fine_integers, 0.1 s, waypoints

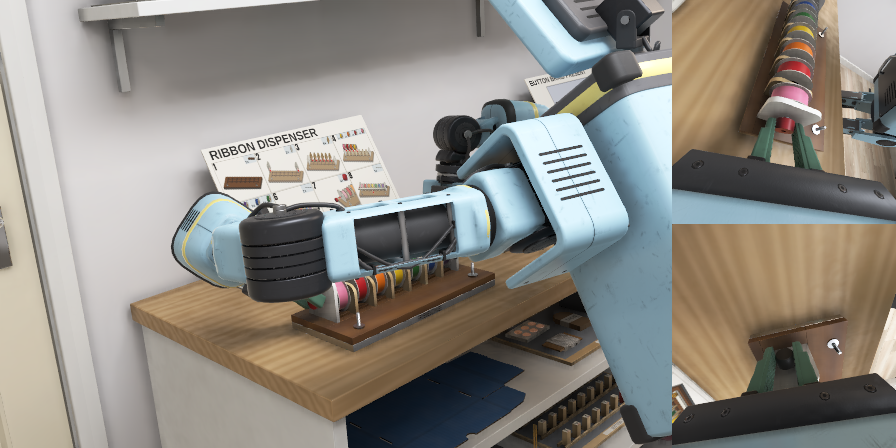R 477 104 58, -9 20 -98, -97 -26 3, 25. L 394 431 61, -2 -73 -68, -93 -24 28, 24. Base. Camera -693 900 523, 86 -42 -28, -46 -89 -8
47697,10431,5817,-23956,18447,2892,2477,39417,43077,6058,19801,-13458,5651,2428,0,0,0

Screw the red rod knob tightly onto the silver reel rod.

47806,10615,5799,-25049,20035,5821,1387,39213,43093,6104,19858,-19113,13314,1446,-20,73,-1
